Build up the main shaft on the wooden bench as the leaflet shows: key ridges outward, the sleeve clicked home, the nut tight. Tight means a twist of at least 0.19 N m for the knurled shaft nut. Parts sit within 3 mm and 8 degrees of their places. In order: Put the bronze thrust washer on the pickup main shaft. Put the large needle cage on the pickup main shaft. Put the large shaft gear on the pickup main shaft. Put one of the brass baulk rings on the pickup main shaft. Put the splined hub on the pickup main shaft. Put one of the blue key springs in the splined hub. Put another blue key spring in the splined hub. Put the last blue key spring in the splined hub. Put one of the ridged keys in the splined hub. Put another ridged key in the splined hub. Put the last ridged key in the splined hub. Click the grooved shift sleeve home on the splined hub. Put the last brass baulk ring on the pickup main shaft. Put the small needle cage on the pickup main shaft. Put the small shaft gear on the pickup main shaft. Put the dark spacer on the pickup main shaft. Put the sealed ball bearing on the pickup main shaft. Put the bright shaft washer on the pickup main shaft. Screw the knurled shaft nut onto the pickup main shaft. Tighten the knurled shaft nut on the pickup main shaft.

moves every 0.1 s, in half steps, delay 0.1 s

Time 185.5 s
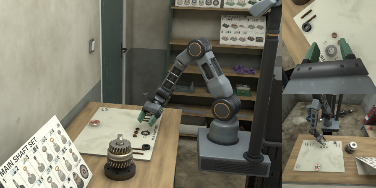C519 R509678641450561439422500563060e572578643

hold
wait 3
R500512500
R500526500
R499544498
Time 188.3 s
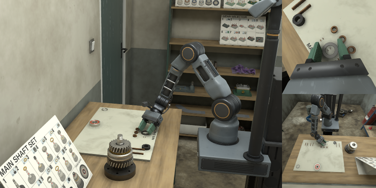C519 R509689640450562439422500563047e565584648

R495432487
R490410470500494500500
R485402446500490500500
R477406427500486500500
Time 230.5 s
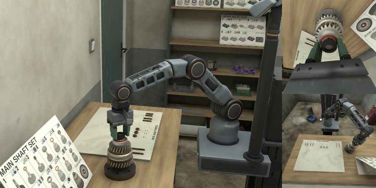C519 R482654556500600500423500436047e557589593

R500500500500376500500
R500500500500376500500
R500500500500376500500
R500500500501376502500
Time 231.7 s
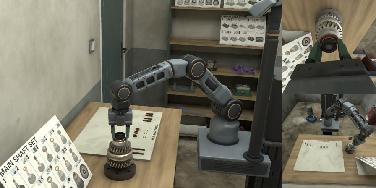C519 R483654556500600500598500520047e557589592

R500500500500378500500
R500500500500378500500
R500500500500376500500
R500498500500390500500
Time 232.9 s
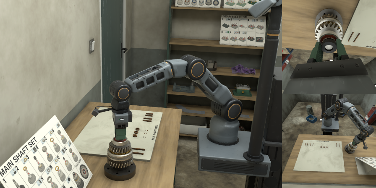C519 R482654556500600500481500598040e557589592

R500500500498538501490
R500500500500568500500
R500500500500598500500
R500500500500616500500
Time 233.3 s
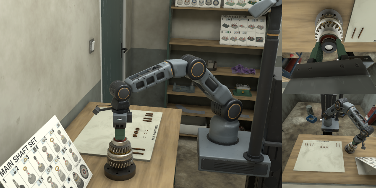C519 R482654556500600500507500600040e557589592

R500500500500622500500
R500500500500624500500
R500500500500624500500
R500500500500624500500
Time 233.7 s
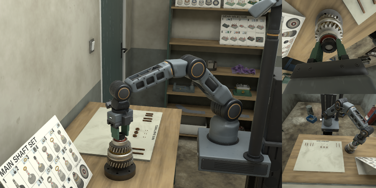C519 R482654556500600500580500560040e557589592

R500500500500624500500
R500500500500624500500
R501500502500624500500
R501500502500622500500
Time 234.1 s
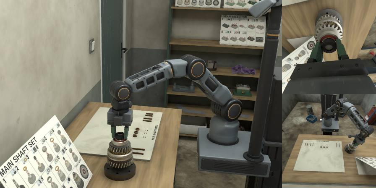C519 R482655556500600500597500476040e557589592

R501500502500622500500
R501500502500624500500
R501498502500624500500
R501498502500624500500
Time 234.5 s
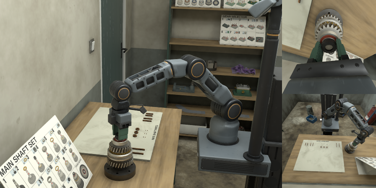C519 R482655556500600500543500410040e557589592

R501498502500624500500
R501498502500624500500
R500498500500624500500
R500498500500622500500
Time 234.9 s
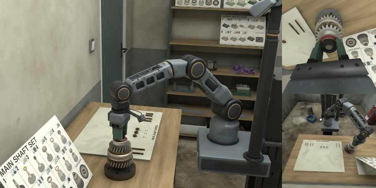C519 R482655556500600500457500410040e557589592

R500498500500622500500
R500498500500624500500
R500498500500624500500
R500498500500624500500
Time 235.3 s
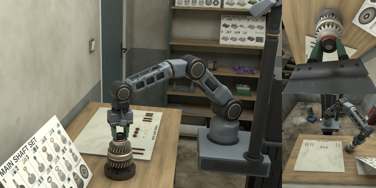C519 R482655556500600500403500476040e557589592

R500498500500624500500
R500498500500610500500
R500498500500586500500
R500498500500556500500
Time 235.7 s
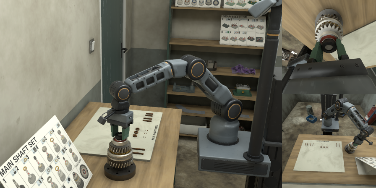C519 R482655556500600500418500557040e557589592

R500498500500526500500
hold
hold
hold
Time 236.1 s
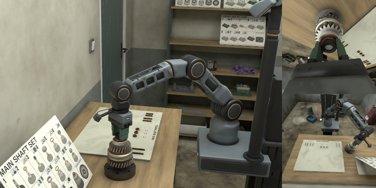C519 R482655556500600500435500576040e557589592

hold
hold
R500496500
hold
hold
R500496500500500500510
R500496500500500500507
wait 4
R500502500500486500500
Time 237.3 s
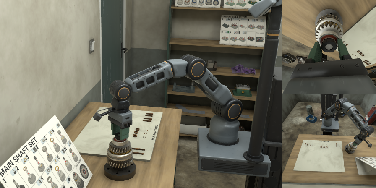C519 R482654556500600500435500576047e557589592

R500500500500464500500
R500500500500432500500
R500500500500402500500
R501500502500384500500
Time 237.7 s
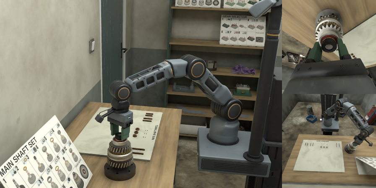C519 R482654556500600500418500557047e557589592

R501500502500378500500
R500500500500378500500
R500500500500376500500
R500500500500376500500
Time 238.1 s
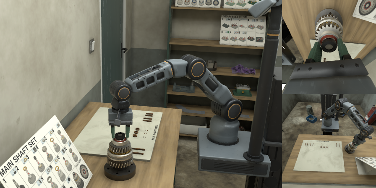C519 R482654556500600500403500476047e557589593

R500500500500376500500
R500500500500376500500
R500500500500378500500
R500500500500378500500
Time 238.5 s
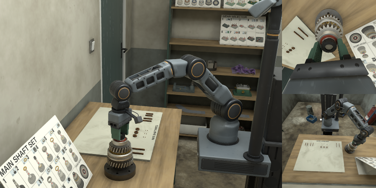C519 R482654556500600500458500409047e557589592

R500500500500376500500
R500500500500376500500
R501500502500376500500
R501500502500378500500
